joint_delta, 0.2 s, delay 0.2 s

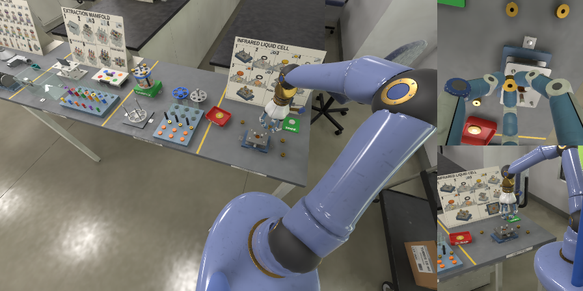R joints 33 37 49 103 -32 56 -123, 515 29 98, -1 2 -100, -88 47 2, 13, tips 0 -15 146, 13 7 146, -12 7 146. Torso joints 528. Base. Camera 8 164 701, 52 10 -85, 18 -98 0

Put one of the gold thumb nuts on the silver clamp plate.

R506522517521465482408488t500509495i486492492m514494493 B500500500
